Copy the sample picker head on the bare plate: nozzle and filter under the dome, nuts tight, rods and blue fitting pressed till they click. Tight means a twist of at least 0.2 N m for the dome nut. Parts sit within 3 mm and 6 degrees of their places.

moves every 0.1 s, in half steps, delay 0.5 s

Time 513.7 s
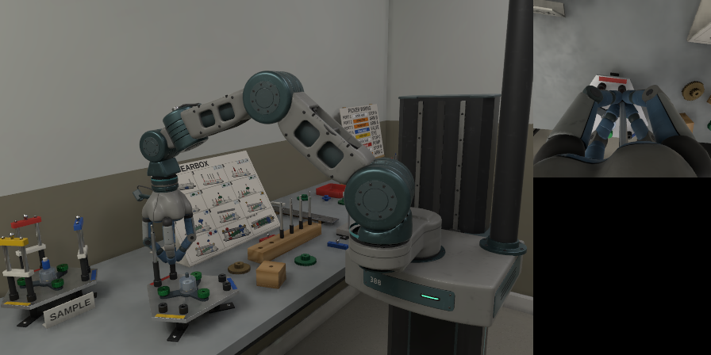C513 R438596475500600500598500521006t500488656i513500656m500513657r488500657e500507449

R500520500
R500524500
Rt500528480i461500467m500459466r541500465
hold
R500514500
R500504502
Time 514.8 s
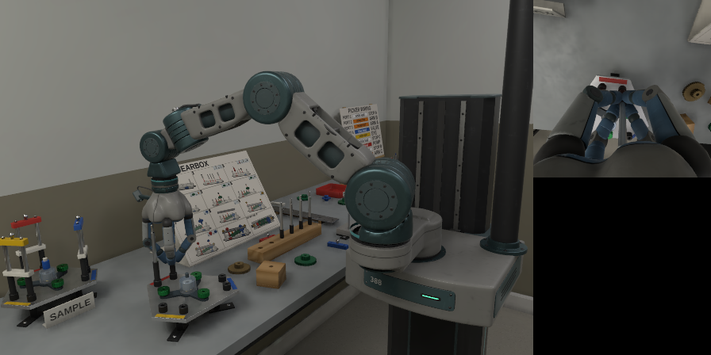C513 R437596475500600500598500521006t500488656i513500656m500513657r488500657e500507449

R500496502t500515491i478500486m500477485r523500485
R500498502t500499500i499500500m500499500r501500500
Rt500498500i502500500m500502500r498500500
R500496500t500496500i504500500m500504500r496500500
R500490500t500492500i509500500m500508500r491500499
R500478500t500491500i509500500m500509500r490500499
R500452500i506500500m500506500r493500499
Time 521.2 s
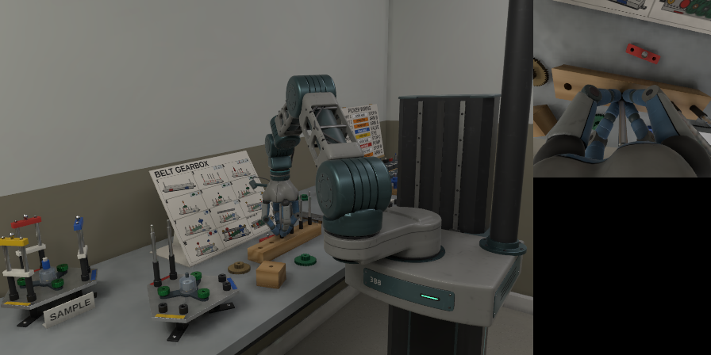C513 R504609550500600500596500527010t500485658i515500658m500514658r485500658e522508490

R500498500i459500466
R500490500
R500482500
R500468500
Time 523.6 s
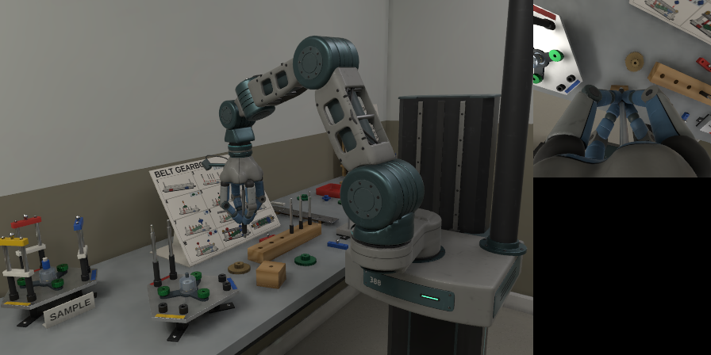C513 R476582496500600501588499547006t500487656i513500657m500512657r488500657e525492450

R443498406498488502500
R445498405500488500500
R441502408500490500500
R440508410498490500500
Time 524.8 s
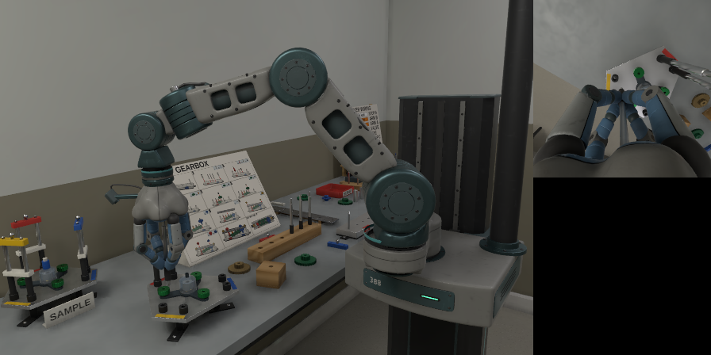C513 R442587440501600501575499566006t500487656i513500657m500512657r488500657e510500431

hold
hold
hold
hold
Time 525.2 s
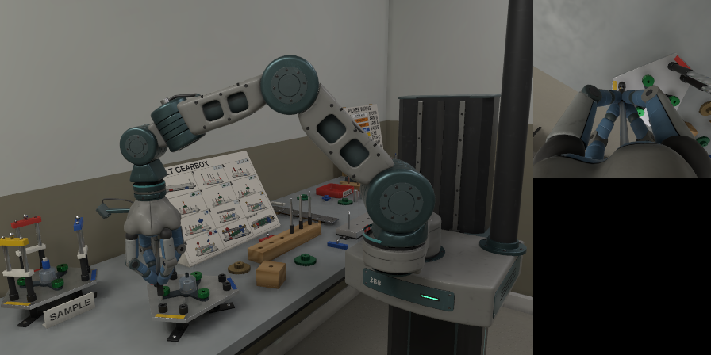C513 R440591439501600500574500567006t500487656i513500657m500512657r488500657e508502431

R498500500
Rt500525483i459501466m500459464r542501465
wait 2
R500502502
R501506504
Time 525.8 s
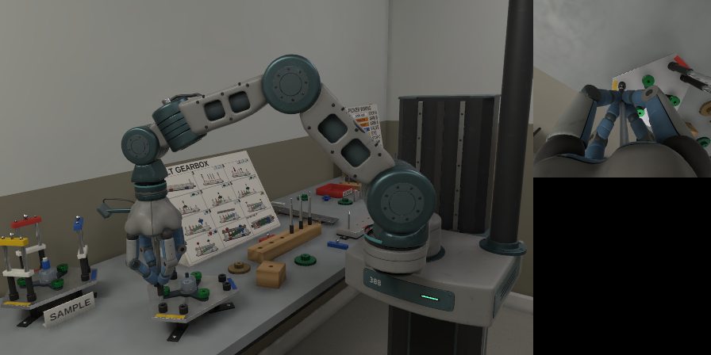C513 R440591439500600500574500567006t500487656i513500657m500512657r488500657e508501431

R503512504
R502516502
R502518498
R500516498
R500512498
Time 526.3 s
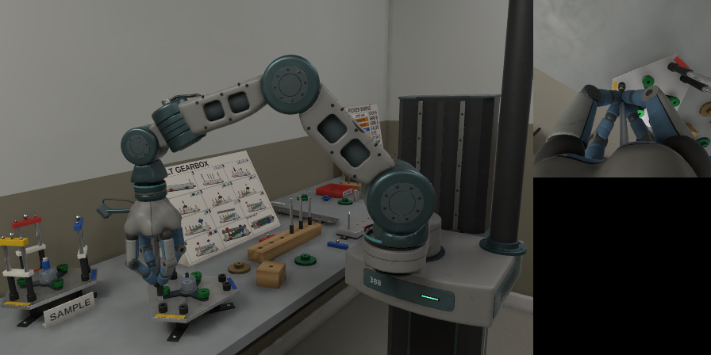C513 R440591439500600500574500567006t500487656i513500657m500512657r488500657e508502431

R500508500
hold
R498502500
hold
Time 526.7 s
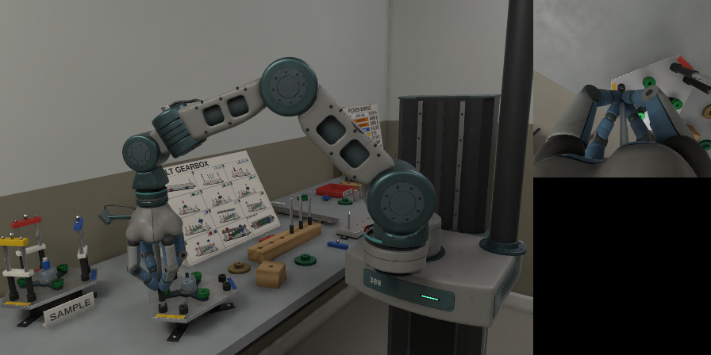C513 R441595439500600500574500567006t500487656i513500657m500512657r488500657e507503431

hold
R500506500
R500514500
R500518500
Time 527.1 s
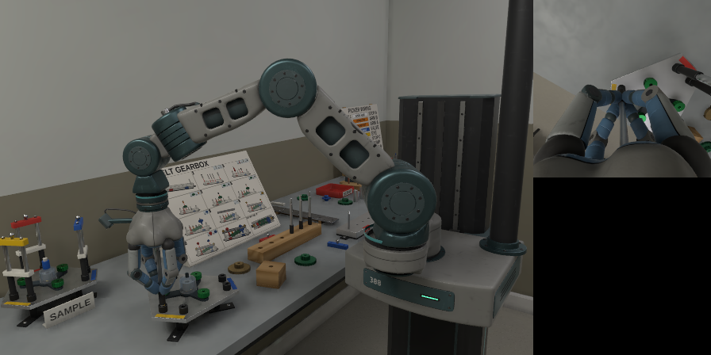C513 R441596439500600500574500567006t500487656i513500657m500512657r488500657e507503431

R500522500
Rt500526482m500460466
hold
R500512500
R500502500
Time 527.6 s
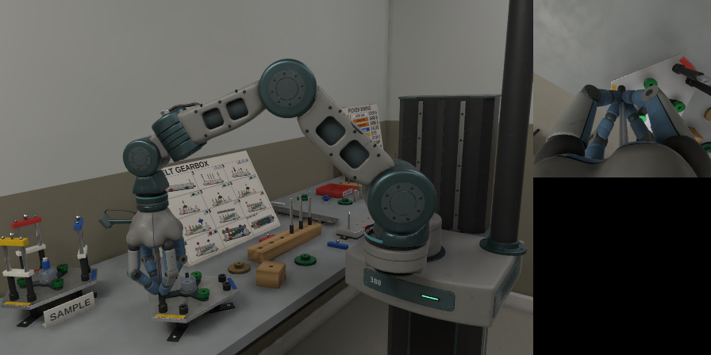C513 R441596439500600500574500567006t500487656i513500657m500512657r488500657e506503431

R498496502
R498492500
R500490500
hold
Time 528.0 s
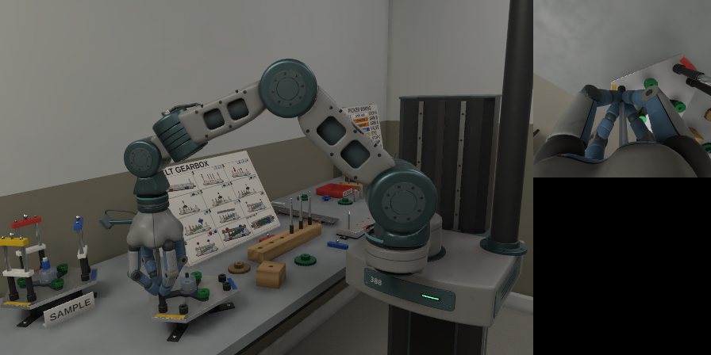C513 R441596439500600500574500567006t500487656i513500657m500512657r488500657e507503431

hold
R498494500t500514492i477500486m500477486r524500485e502506498
R498498500t500500499i499500500m500499500r499500500
Rt500498500i502500500m500502500r498500500
R498498502t500496500i504500500m500504500r496500500
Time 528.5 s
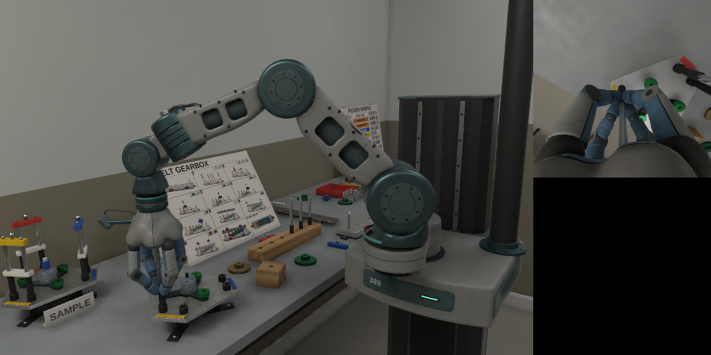C513 R441596439500600500574500567006t500487656i513500657m500512657r488500657e507503431

R500490500t500492500i509500499m500509499r491500499
R502476500t500491501i509500500m500510499r491500499
R502450500t500495501i506500500m500507500
R500426500r497500500
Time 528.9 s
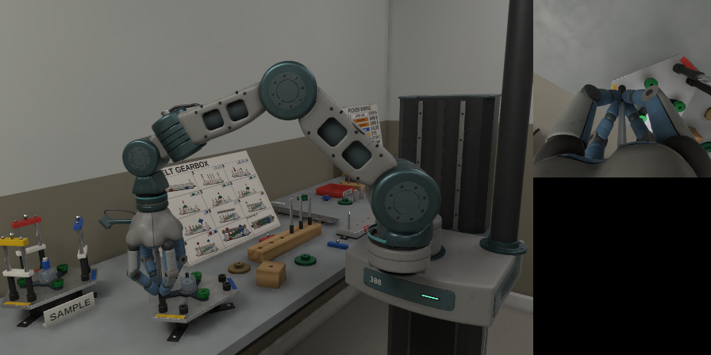C513 R440596439500600500574500567010t500485656i514500657m500514658r485500658e507504431

R500406502
R503398504r501500500
R511412521500502498500
R522434539500504498500
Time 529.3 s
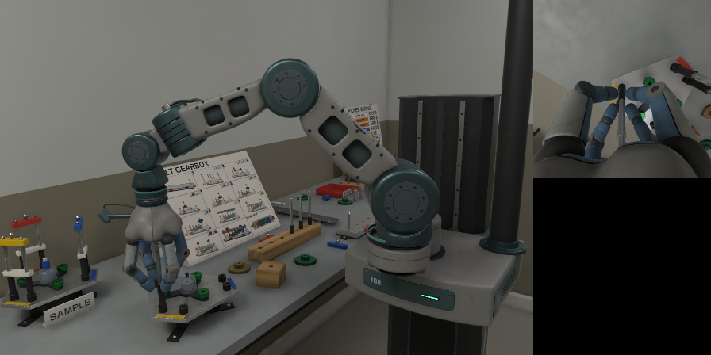C513 R440590439500600500574500567028t500477657i523500657m500523657r476500657e509502431

R534466566500508498500
R547490584500510498500
R553502597500510498500
R556506599500510500500
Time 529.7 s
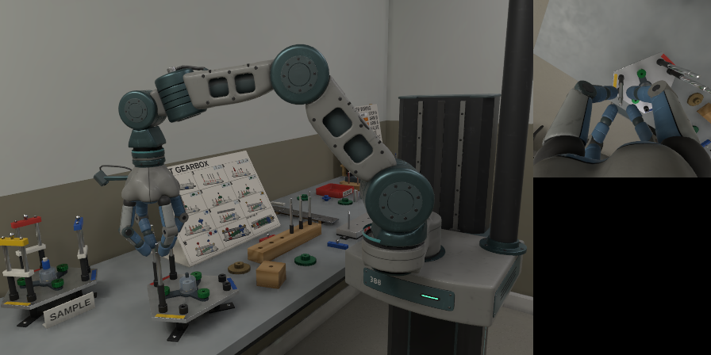C513 R441571440499600500574500567028t500477657i523500657m500524657r476500657e513496431

R556508599500510500500
R555508597502510498500
R557508596502512498500
R559510596500512500500
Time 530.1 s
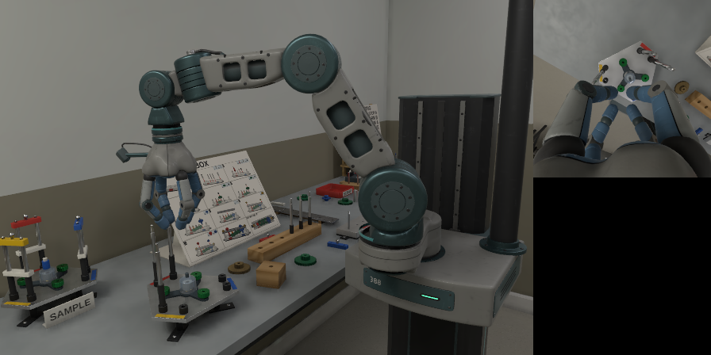C513 R450566457500600500578500562028t500477657i523500657m500524657r476500657e519492437

R559510596500512500500e513502530
R559510594502510500500e510506529
R561512594502510498500
R561512594502510498500
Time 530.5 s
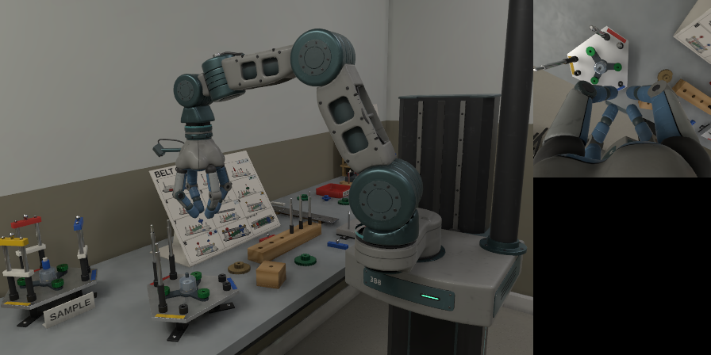C513 R462568478500600500583500556028t500477657i523500657m500524657r477500657e524490442

R561512596500512500500
R561510596500512500500
R561510596502510500500
R559510594502510500500
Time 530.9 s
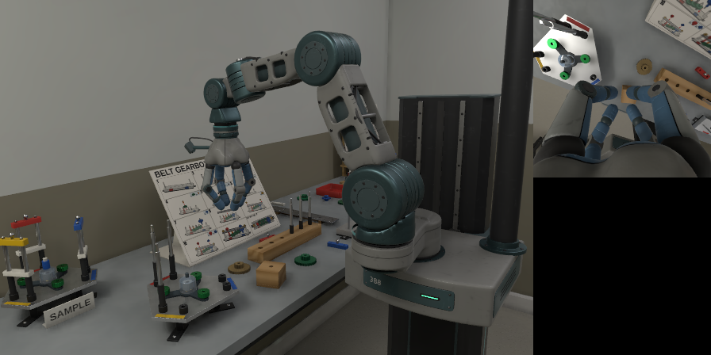C513 R475570498500600500587500549028t500477657i523500657m500524657r477500657e526491449

R561510594500510500500
R561512596500512500500
R559512596502512500500
R557512594502510500500
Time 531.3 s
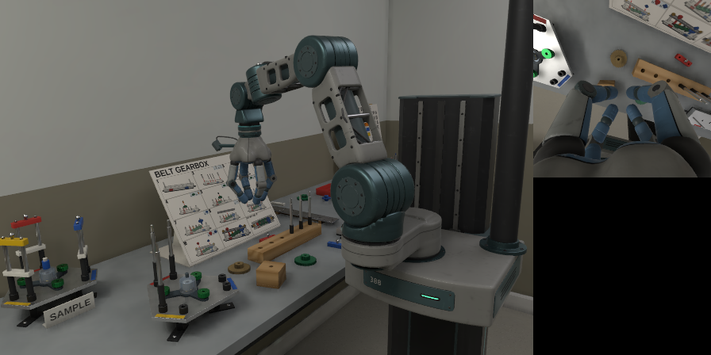C513 R488573519500600500591500542028t500477657i523500657m500524657r477500657e525492459

R555510593502510500500e501528571
R550510587500510500500
R538508565500508500500
R523506543
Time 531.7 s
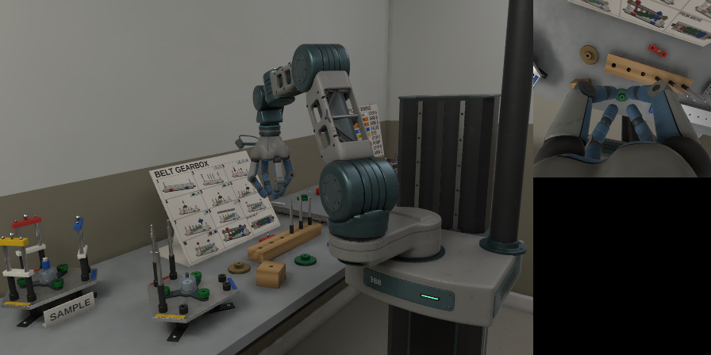C513 R501575539500600500594500534028t500477657i523500657m500524657r477500657e525494473

R509502519
hold
hold
R502500500
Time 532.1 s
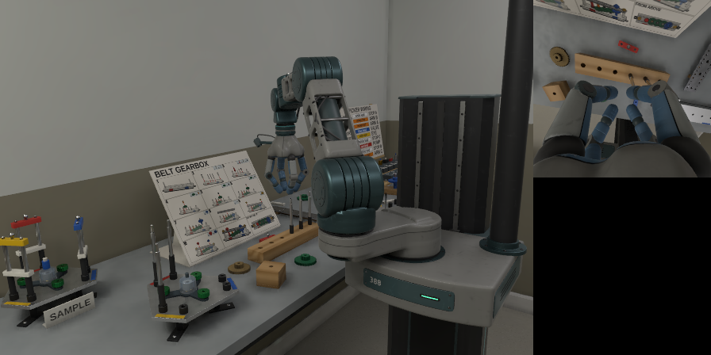C513 R511577557500600499596500528028t500477657i523500657m500524657r477500657e525500487

R502502500
R500514500
R498534500500502500500
R498562500
R500584500
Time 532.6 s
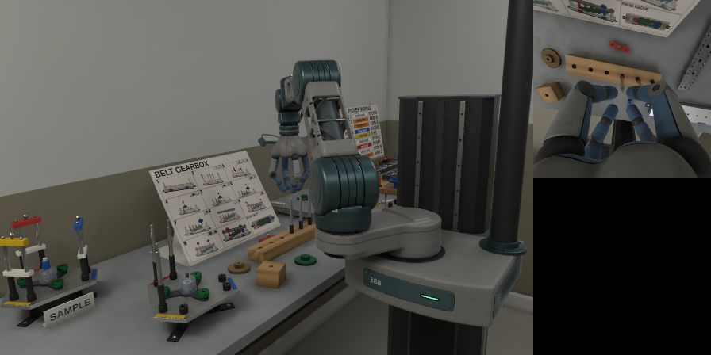C513 R512577559500600500596500528028t500477657i523500657m500524657r477500657e525500489

R500594500502500500500
R500592500
R500576500
R500558500
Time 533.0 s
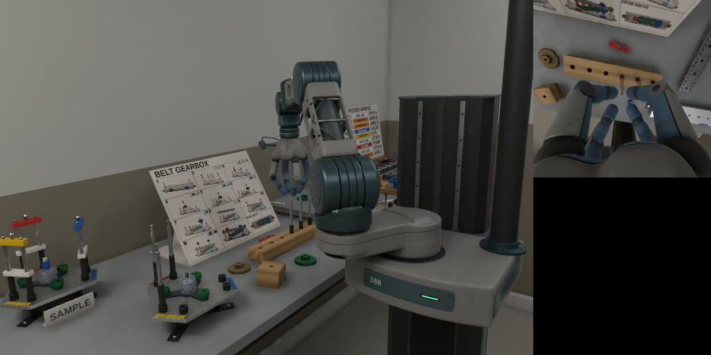C513 R512583559500600500596500527028t500477657i523500657m500524657r477500657e525502491

R500536500
R500520500
hold
hold
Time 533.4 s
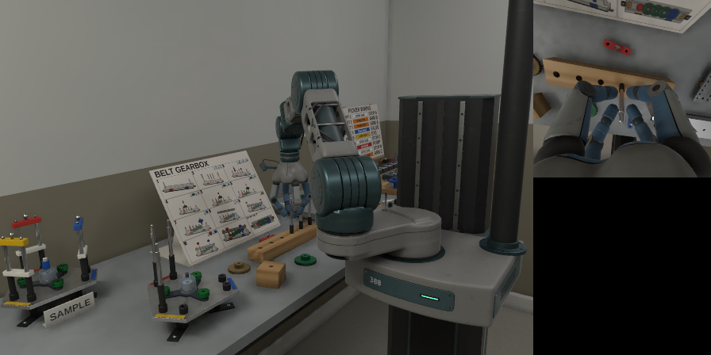C513 R512602560500600500596500527028t500477657i523500657m500524657r477500657e524508495

hold
R500500500
Re502506498
R502500498
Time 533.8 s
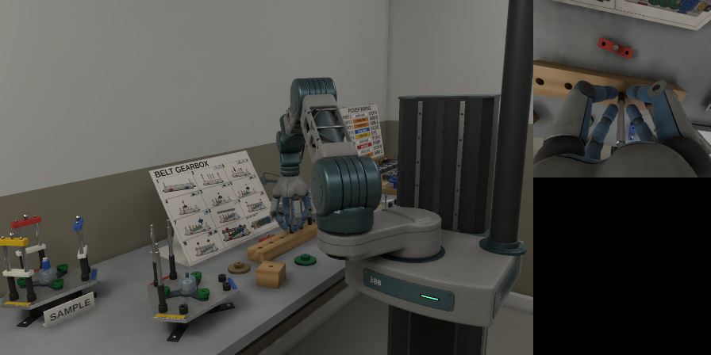C513 R512609560500600500596500527028t500477657i523500657m500524657r477500657e524510497

R502500498
hold
hold
Rt500504500i496500500m500495500r505500500
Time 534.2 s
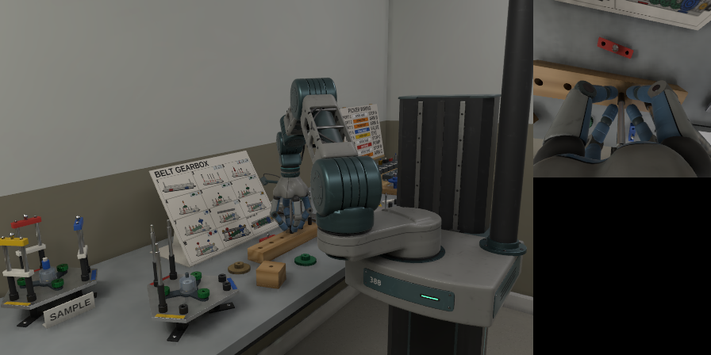C513 R512609560500600500596500527028t500477657i523500657m500524657r477500657e524510496

R498500498
Rt500504500m500495500
Rt500504500i496500500m500495500r505500500
Rt500504500i496500500m500495500r505500500
Rt500504500i496500500m500495500r505500500
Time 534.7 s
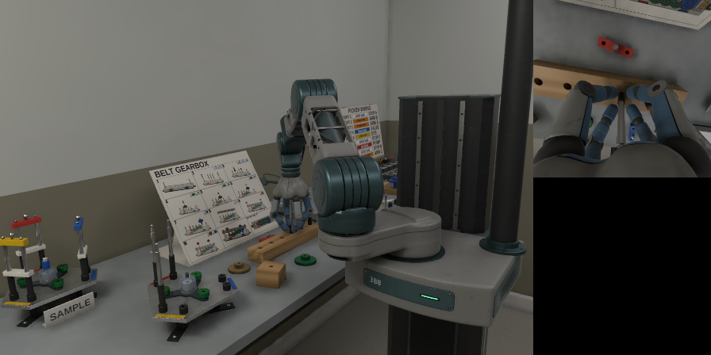C513 R512609559500600501596500527028t500477657i523500657m500524657r477500657e524511496

Rt500504500i496500500m500495500r505500500
Rt500505500i496500500m500495500r505500500
Rt500501500i499500500m500499500r501500500
Rt500511493i483500490m500482489r517500489
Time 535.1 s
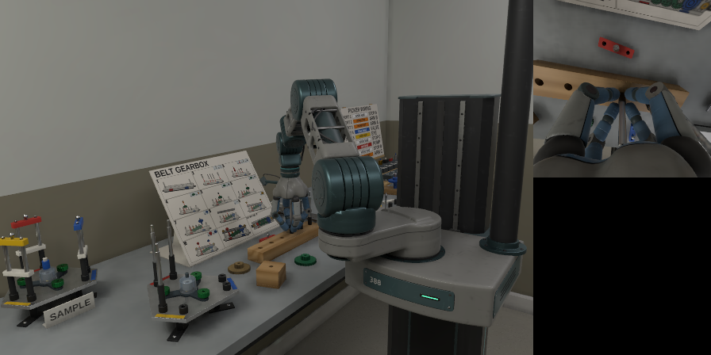C513 R512609559500600501596500527016t500483657i518500657m500518657r483500657e524511496

Rt500521485i468500477m500467475r533500476
Rt500528479i459500466m500458464r541500464
Rr540500466
R500498500t500526481
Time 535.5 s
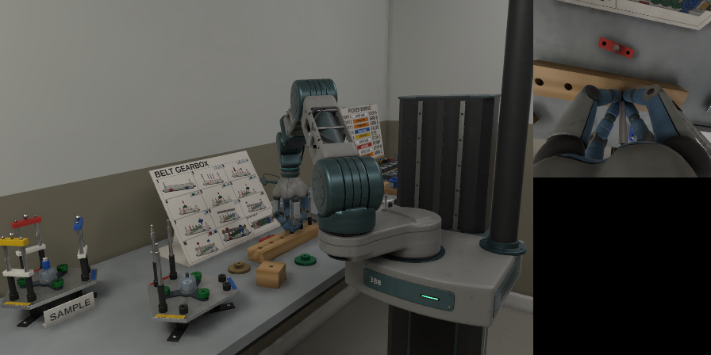C513 R512609559500600501596500527010t500486658i515500658m500514659r486500658e524510496

R500492500t500526482i461500468
R500482500
R500468500
R500454500
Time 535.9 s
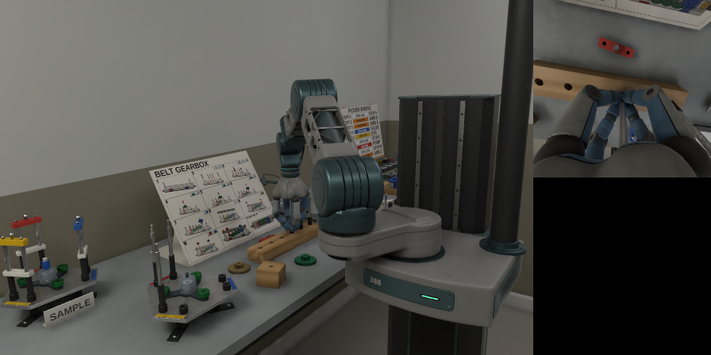C513 R512609559500600500596500527006t500488656i513500656m500512657r488500656e524511496

R500436500
R498422498
R494422487
R486430472498498500500
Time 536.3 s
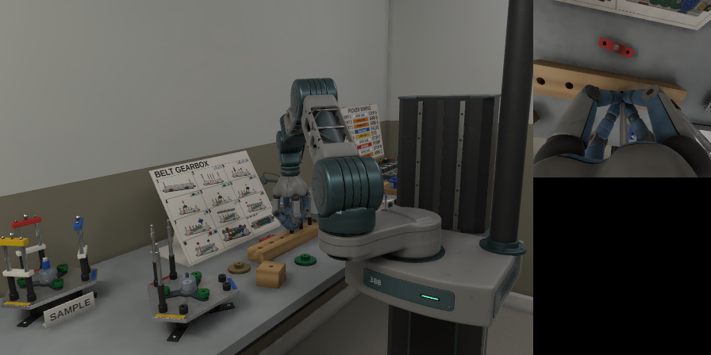C513 R512607559500600500596500527006t500488656i513500656m500512657r488500656e524509495

R471454446498496500500
R462478425500496498500
R456492412500494498500
R453498406500494500500
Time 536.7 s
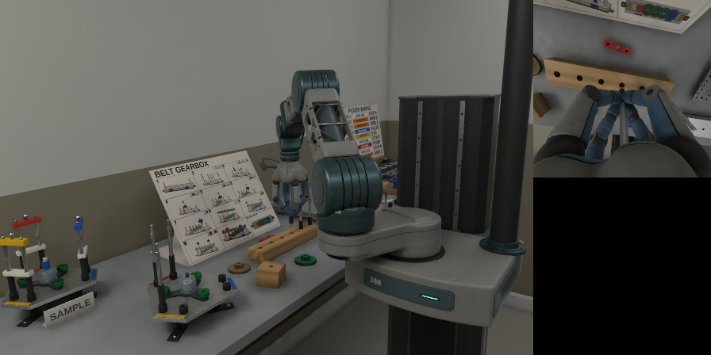C513 R512592559500600501596500527006t500488656i513500656m500512657r488500656e525503490

R451500406498494500500
R451500404498494500500
R451500404498494500500e509492440
R451500404500494500500
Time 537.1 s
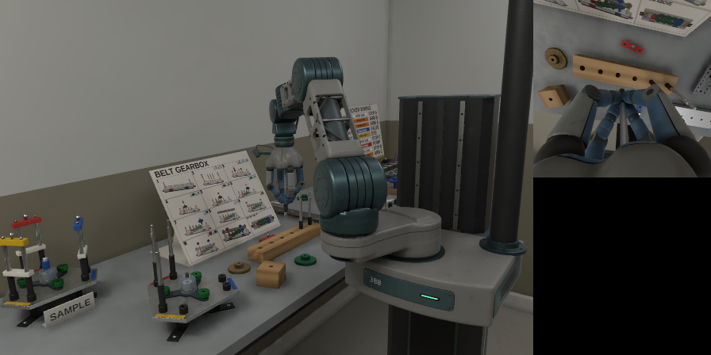C513 R505584546500600501596499529006t500488656i513500656m500512657r488500656e524497477

R451500404500494500500
R451500406500494500500
R451500406498494500500
R453500404498494500500
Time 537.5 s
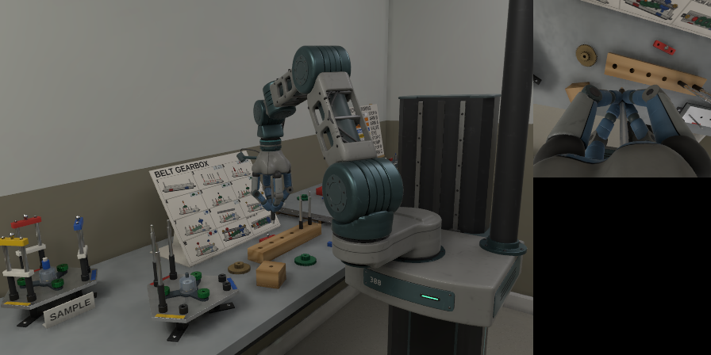C513 R495584526500600501594500534006t500488656i513500656m500512657r488500656e526494463

R451500404498494500500
R451500404500494500500
R451502406500494500500
R454504410500492500500
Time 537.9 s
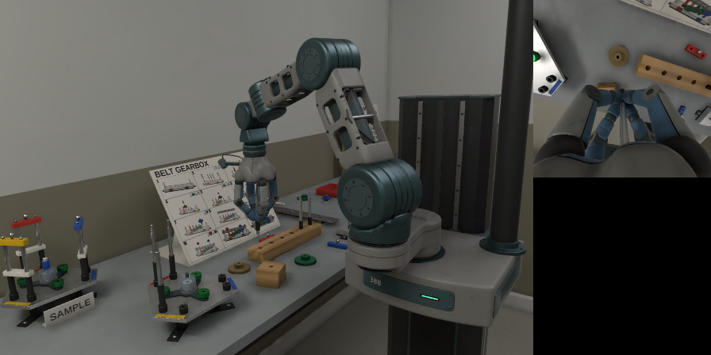C513 R485584506500600501593499538006t500488656i513500656m500512657r488500656e527492452

R460514425498494500500
R471526444498496500500
R485530468
R494526487
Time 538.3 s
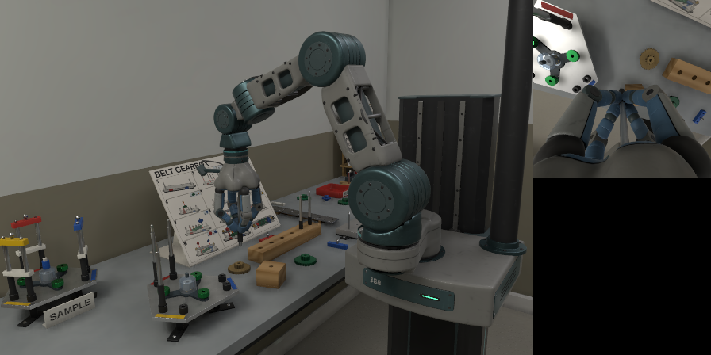C513 R475584485500600501591499542006t500488656i513500656m500512657r488500656e527491444

R500514498
hold
hold
R500500500
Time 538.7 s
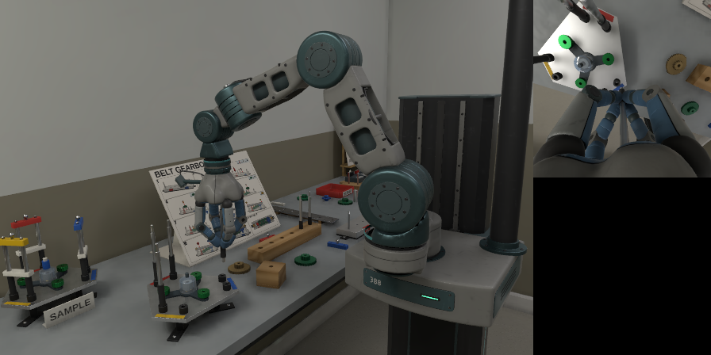C513 R467588471501600500589499545006t500488656i513500656m500512657r488500656e525492440

Rt500525483i461500467m500459464
R500504500
R502508502
R502512502
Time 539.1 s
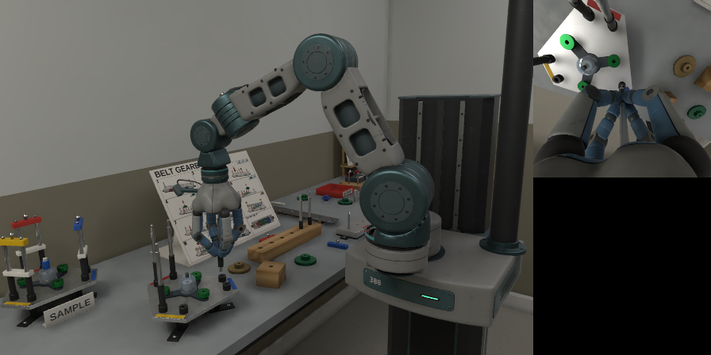C513 R467591470500600500589500545006t500488656i513500656m500512657r488500656e524493440

R502516500
R500518500
R498516500
R498512500
R498508498
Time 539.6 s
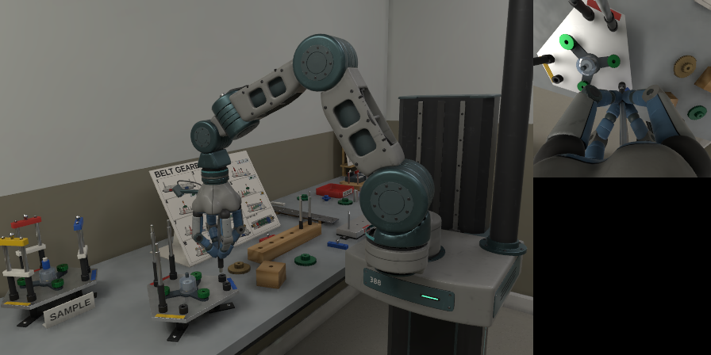C513 R467592470500600500589500545006t500488656i513500656m500512657r488500656e524493441

hold
hold
hold
R500508500
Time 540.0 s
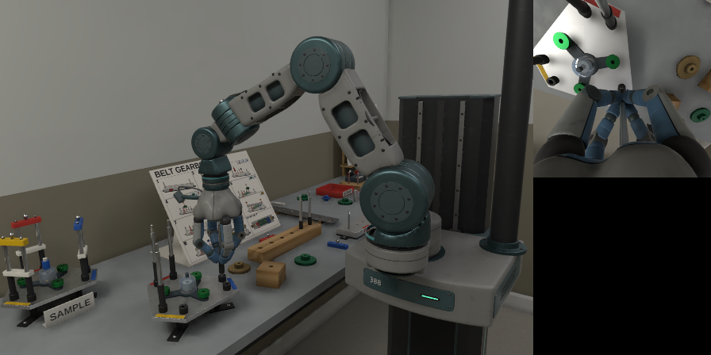C513 R467595470500600500589500545006t500488656i513500656m500512657r488500656e522494441

R500514500
R500518500
R500522500
Rt500527481m500460466
hold
